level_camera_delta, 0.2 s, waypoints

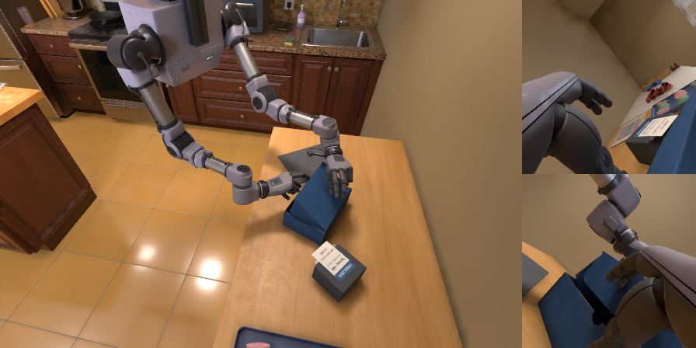R 137 760 682, 70 69 17, 64 -71 28, 92, tips 15 -7 124, 25 100 125, 5 101 125, -11 40 66, -27 37 59. L 255 693 599, 2 70 -71, -2 71 70, 92, tips 13 8 124, 25 -100 125, 5 -100 125, -11 -40 66, -27 -38 59. Base. Camera 858, 0 71 71, 100 0 0

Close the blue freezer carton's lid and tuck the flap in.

R508510494499501503499t500500500i500499500m500498500r500500500l500500500 L497505503500500501504t503504499i500500500m500500500r500500499l500500500 B500500500
